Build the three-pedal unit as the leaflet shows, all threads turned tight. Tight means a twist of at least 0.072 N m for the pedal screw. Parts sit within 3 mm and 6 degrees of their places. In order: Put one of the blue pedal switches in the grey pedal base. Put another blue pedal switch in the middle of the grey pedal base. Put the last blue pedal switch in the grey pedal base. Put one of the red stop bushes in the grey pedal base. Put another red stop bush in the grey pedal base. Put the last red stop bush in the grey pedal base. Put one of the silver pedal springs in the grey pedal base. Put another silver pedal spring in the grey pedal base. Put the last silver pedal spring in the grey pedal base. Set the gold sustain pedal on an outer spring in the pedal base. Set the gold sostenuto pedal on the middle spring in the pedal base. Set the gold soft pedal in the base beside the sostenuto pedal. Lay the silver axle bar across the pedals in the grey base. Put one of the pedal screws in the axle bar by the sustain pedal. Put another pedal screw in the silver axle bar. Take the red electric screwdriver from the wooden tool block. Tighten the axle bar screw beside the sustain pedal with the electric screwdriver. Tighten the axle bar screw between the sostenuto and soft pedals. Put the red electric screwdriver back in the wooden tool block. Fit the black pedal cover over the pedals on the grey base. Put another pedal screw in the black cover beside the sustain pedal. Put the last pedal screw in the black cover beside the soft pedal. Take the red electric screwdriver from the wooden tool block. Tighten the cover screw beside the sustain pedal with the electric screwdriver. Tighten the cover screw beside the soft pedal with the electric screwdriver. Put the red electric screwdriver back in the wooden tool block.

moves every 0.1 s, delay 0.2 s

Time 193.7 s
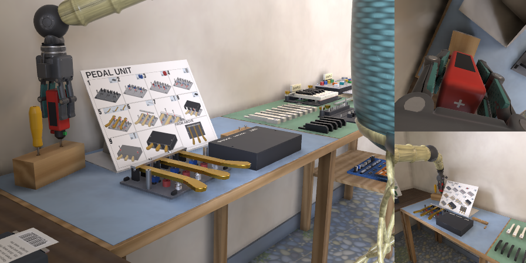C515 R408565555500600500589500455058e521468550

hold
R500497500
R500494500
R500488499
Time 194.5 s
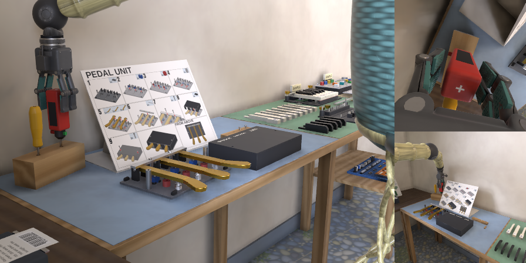C515 R408559554500600500589500455064e522465550

R500479500
R501476500
R502466500
R510458503500500500503
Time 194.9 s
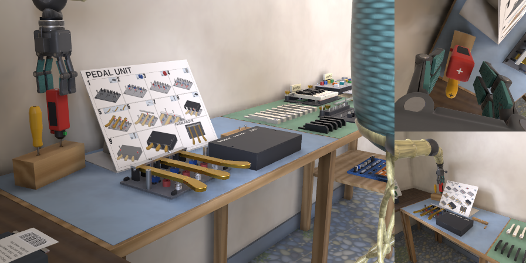C515 R408548554500600500589500455064e523458552

R525459507e525464525
R539468511500500500504
R547480514
R551490515
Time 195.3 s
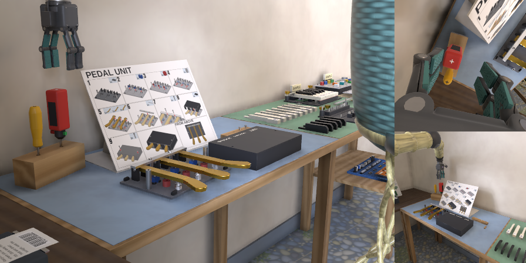C515 R413533556500600501589500455067e529445558

R553496514e544478535
R553499514499500499504e544483533
R554501516e544485530
R554501516e544485527
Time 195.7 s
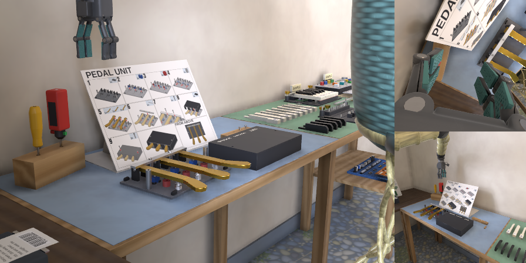C515 R437527562499600501590501455071e548431573

R553501515e544487525
R553500514500500499503e545488523
R553501515e546490521
R553500516e547491519
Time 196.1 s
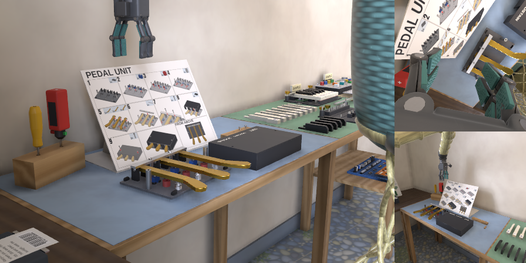C515 R460527569499600500589501455074e567424585

R554501515e548492518
R553501515500500499504e549493516
R553500515e549495514
R553501515e551498513
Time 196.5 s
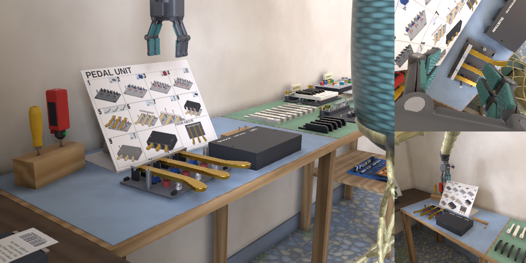C515 R480527575500600500590501455075e588420593

R553500515e552499512
R553501515500500499504e553501510
R553500515e554502508
R552503514e554506507
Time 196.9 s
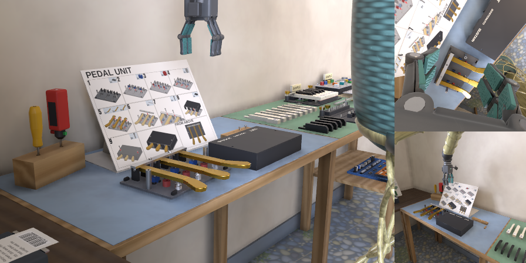C515 R506527582499600500590501456082e610418599

R552506515
R549515514500500499504
R543527512
R535538510e528522506
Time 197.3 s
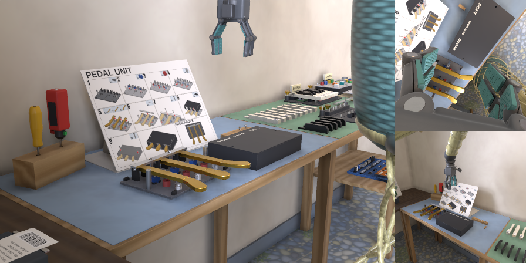C515 R529529588499600501590501456086e634421602

R526545508e515524507
R520546506500500500503e506521506
R515544504500500500500e501519506
R510539502e495516505
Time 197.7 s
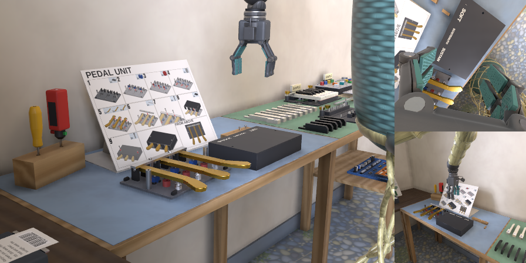C515 R542544592500600500590500456087e647429604

R505534500e491514505
R501531499e489513505
R499530500e486511504
R500531500e486513504
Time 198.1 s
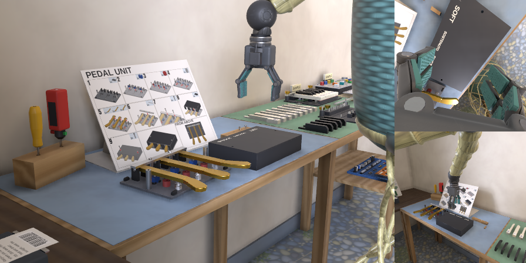C515 R547563593500600500590500456090e645437607

R500531499e487514504
R500531499e486514504
R500531500e485513503
R499527499e488513503
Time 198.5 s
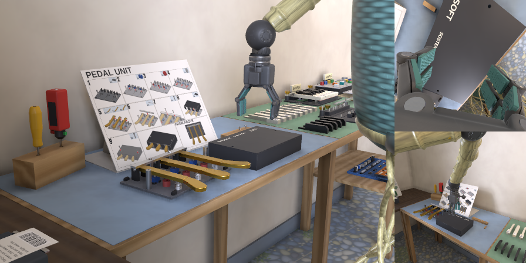C515 R547577593500600500590500456090e639442609

R499520499
R500512499
hold
hold
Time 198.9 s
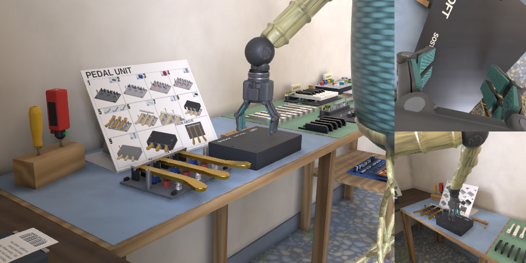C515 R546587593500600500590500456090e633448610

hold
hold
R500504499
R499509499
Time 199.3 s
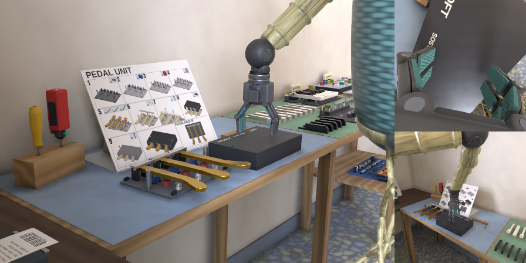C515 R547588593500600500590500456090e633448610

R499510499
R499509500
R500507499
R501506499
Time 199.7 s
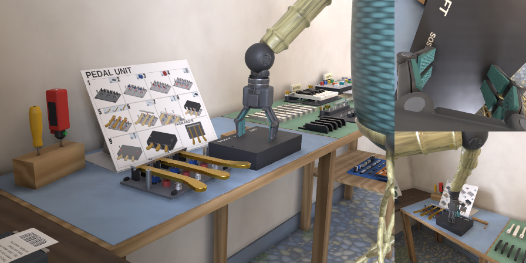C515 R546591593500600500590500456090e631450610

R502507500
R504507502
R509507506e510506501
R514507510
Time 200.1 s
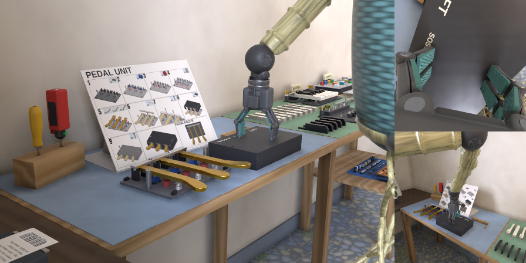C515 R546592593500600500590500456091e630450610

R518506512
R519506513
R519506513
R520506514e519505499
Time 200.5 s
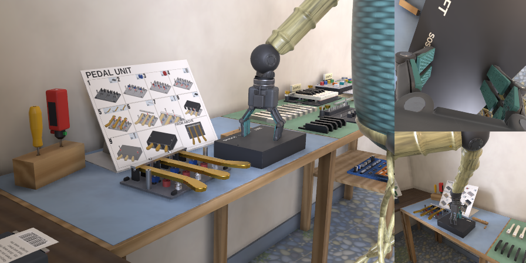C515 R552592597500600500590501456091e636451610

R520506514e520506499
R520506514e520505499
R518506512e516504499
R515506510
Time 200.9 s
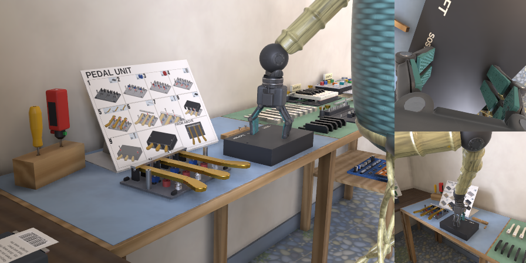C515 R558592602500600500590500456091e644451610

R511506507
R508506505
hold
hold
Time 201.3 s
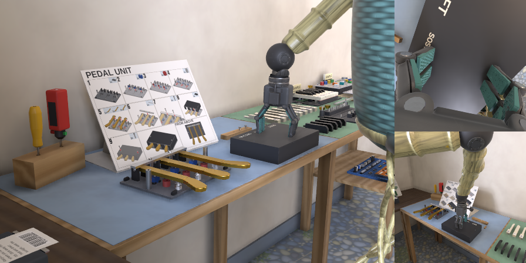C515 R564592606500600500590500456091e650452609

hold
R503503500500500500509
R503500500
R502495500
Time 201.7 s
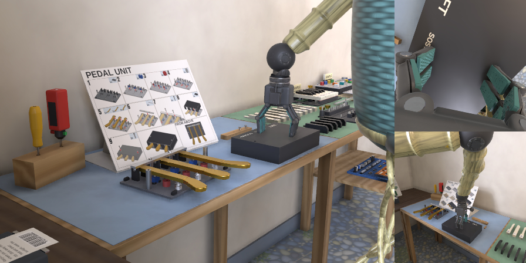C515 R564592607500600500590501456091e651452609

R500488500
R499485500
R499486502500502499496e506496498
R501489508503510495500e495494500
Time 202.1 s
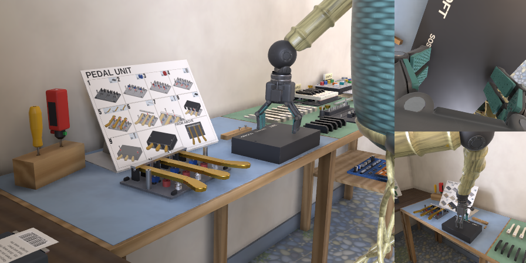C515 R565589607500600500590501456101e653450609

R501491515507518491493e481491502
R500495519509523489500
R500499520509526488497
R500500521509526488500
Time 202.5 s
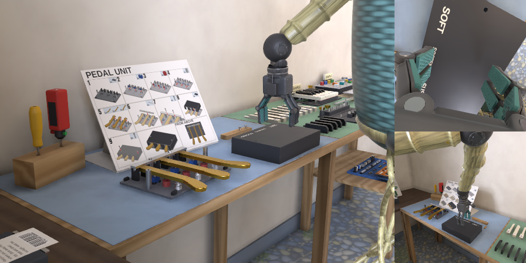C515 R565585612509599506580497440093e651447608

R500500521510526487496e458497501
R498500519510526487500e457501500
R496500518509526487496e456502499
R493500516507526487500e456507499
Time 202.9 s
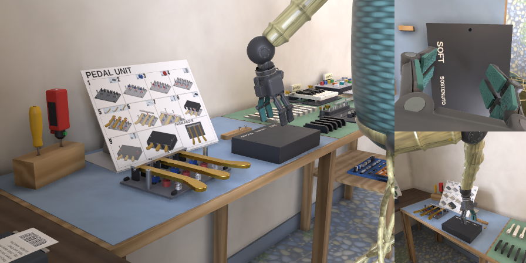C515 R566585621531595512549495413085e635445609

R491500514505526486497e456512498
R489500512501526485500e456518497
R486500510498526485496e458523496
R484500508496526485500e459528495
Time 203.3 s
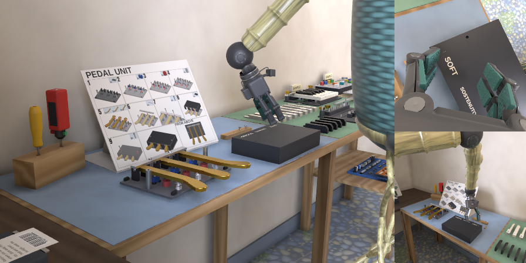C515 R563585628552585503510497401078e616448609

R482500506496526485497e460534494
R480500505496526485500e461538492
R480500505497526485496e464541491
R481501505497525485500e469545489
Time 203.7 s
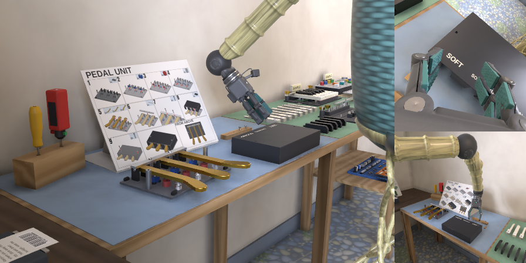C515 R556585631565573478474494404070e598460607

R484504504497523487500
R490508503498514492500
R496511501499505497500
R499507499
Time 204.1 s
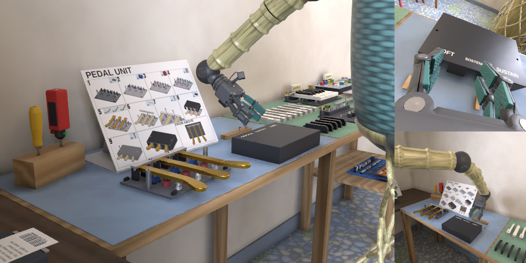C515 R547586634564556447437499423066e584479602

R500502499
hold
hold
R503502498500499500497
R507504495501500500493
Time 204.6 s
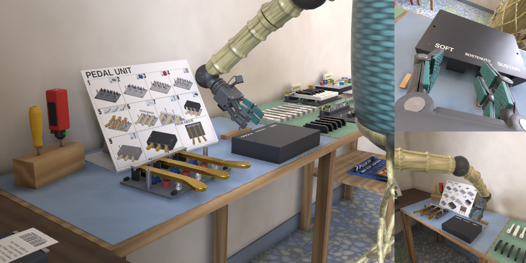C515 R547589634564555446435500424066e581485600

R510505492501500500500
R511506492
R509505493
R506503495
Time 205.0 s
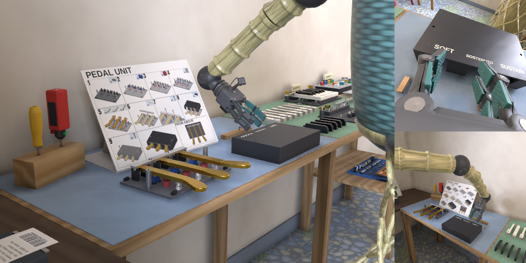C515 R549590632564555446436500423059e583483602

R504502496
R504502496
R504501496
R504501496
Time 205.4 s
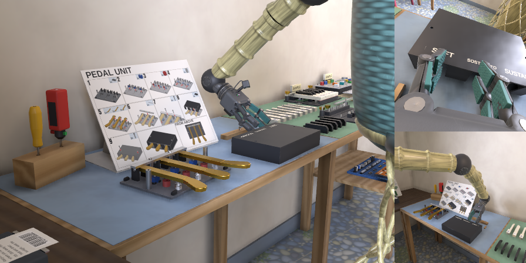C515 R552592630564555446436500423059e586482603

hold
hold
R500499500500500499460
R500499499500500499460
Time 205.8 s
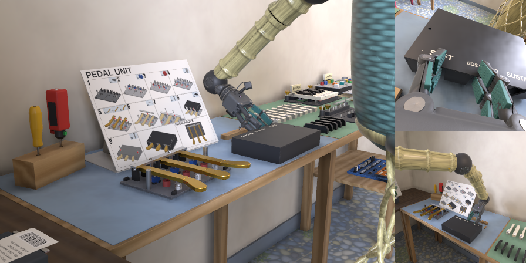C515 R554593629564555446436500423059e587481603

R500500499500500500460
R500500500500500500490
R500499500500500500490
R500497499500500500490
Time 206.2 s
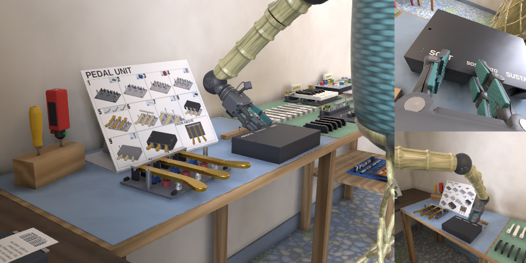C515 R554593629565554446436501423048e587481603

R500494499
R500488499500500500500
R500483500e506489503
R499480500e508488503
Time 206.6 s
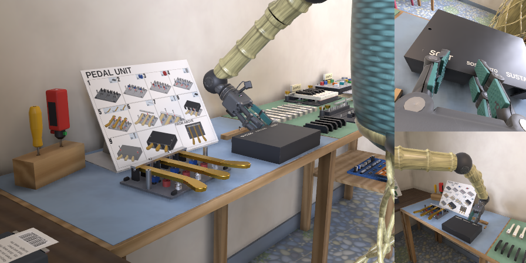C515 R554592629564555447436501423048e587480603

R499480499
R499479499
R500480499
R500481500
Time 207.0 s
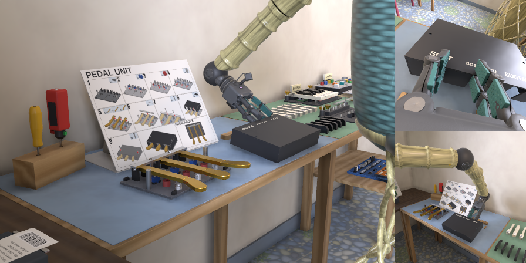C515 R554586629564556447436501423048e590474605

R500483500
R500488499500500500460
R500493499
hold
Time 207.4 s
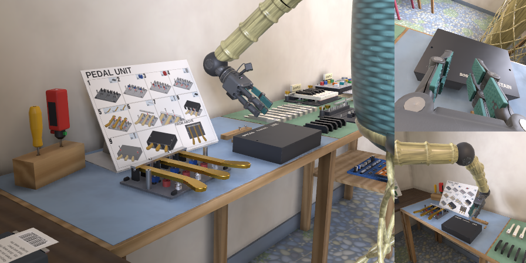C515 R554577629564555447436501423038e592468605

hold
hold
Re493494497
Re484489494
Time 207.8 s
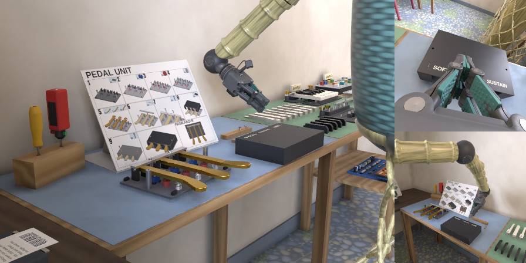C515 R554575629564555447436501423000e593466606

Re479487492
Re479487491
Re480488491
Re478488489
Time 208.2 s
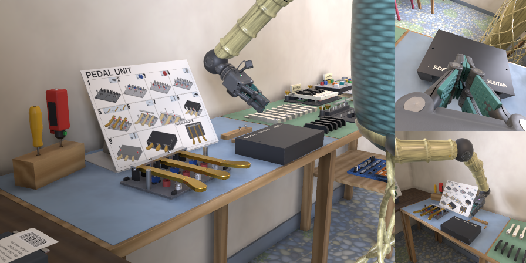C515 R554575629564555446436500423000e587463603

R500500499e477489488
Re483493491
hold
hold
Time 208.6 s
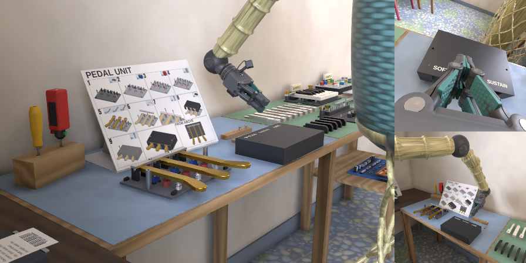C515 R554575629564555446436500423000e577458599

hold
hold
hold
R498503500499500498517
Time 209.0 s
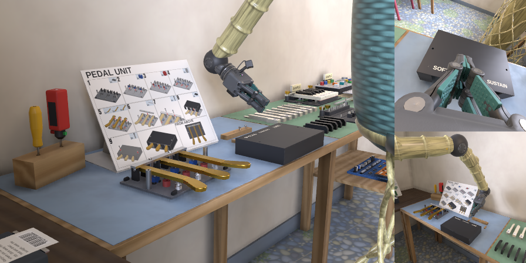C515 R554575629564555447436501423000e576457598

R497508502497500497540
R497512503496500496540
R497513503495500495540
R496514502495500495526
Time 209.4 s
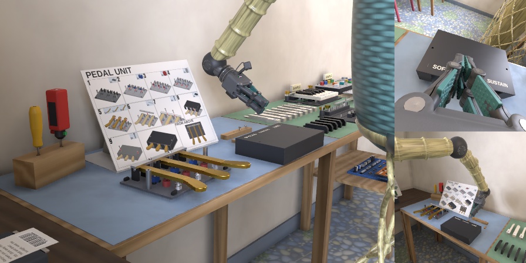C515 R553576629565552445436500423010e574462598

R496515501497500495514
R497517502498499497500
R497518502
R497516502500500500500
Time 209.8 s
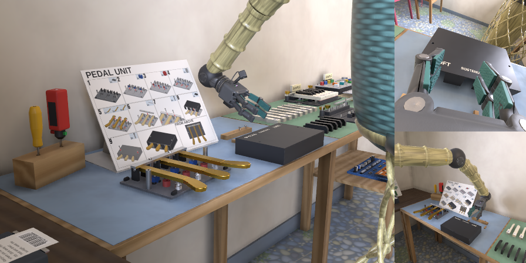C515 R552582630568545442436500424064e569476595

R498513501
R499507500
R500502499500500500503
R500499500501500500503
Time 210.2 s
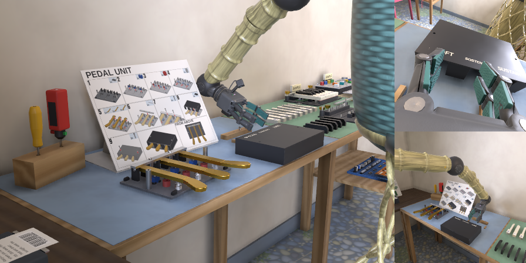C515 R551590632569543442436500423064e567487593

hold
hold
hold
hold
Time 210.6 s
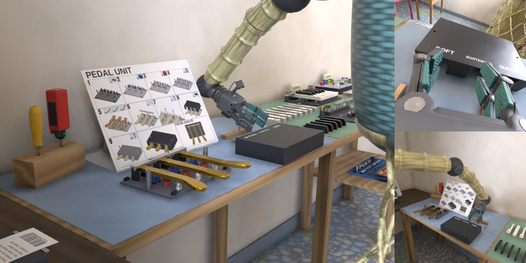C515 R551590632569543442436500423067e567487593

R503502496498500498494
R507504493497500497492
R508505492498500497500
R507503493499500498500
R507503494
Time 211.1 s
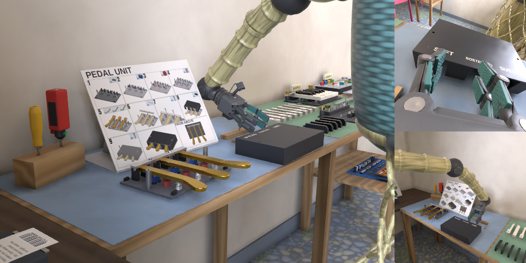C515 R552591631570541442436500423059e567489593

R506502495
R505501495
R505501495
R504501496
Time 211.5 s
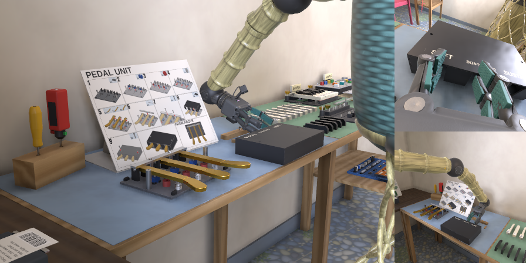C515 R555593628571538441436501423059e568488594

R504500496
hold
hold
hold
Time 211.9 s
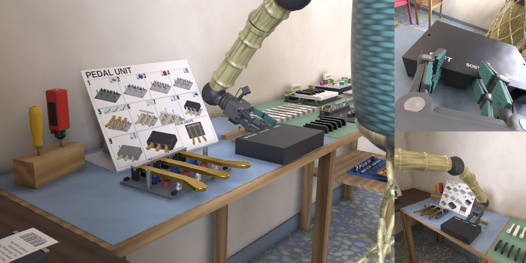C515 R557593626571538441436501423059e569485594

R500500499499500500460
R500500499500500500460
R500499499500500500460
R500499500500500500490
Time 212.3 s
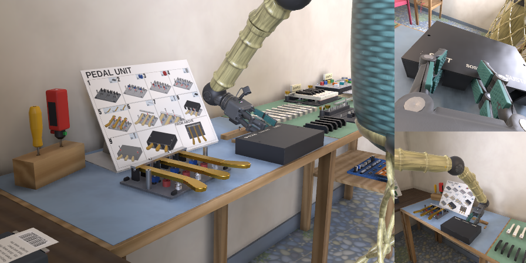C515 R557593626571538441436500423048e569485594

R500499500500500500490
R500499499500500500490
hold
hold
hold
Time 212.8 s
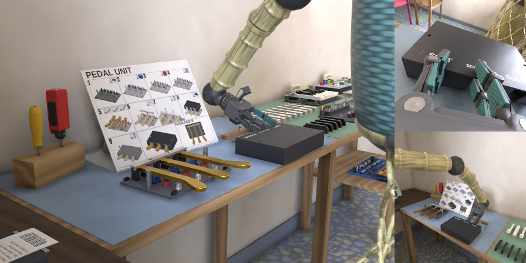C515 R557593626571538441436500423047e569485594

hold
R499498500
R499496500
R500491500
R500488499
R500485499
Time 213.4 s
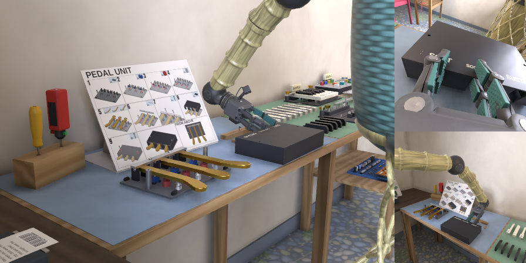C515 R557593626571539441436501423047e569484595

R500483499499500499500
R499483500
R500487499
R500491500
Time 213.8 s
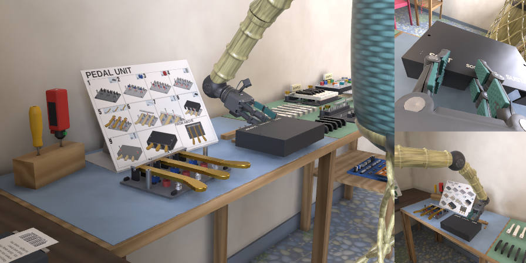C515 R557586626571538441436501423047e569478595

R500494500
hold
R500498499499500499500
hold
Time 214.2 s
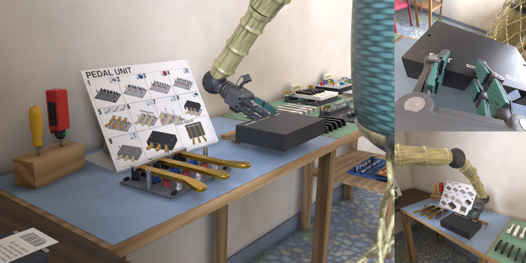C515 R557583626571538441436501423047e570474596

hold
R499492499e504494503
R500484499
R500471500
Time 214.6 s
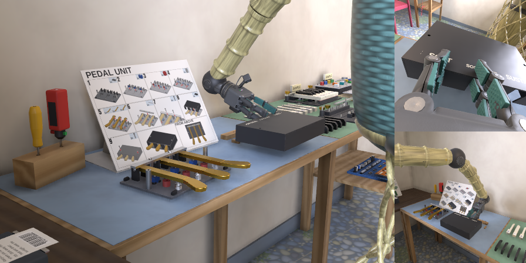C515 R557583626571538441436501423047e570474596

R499462500
R498461498501503501500
R498467496503508502500
R497472495504512504500
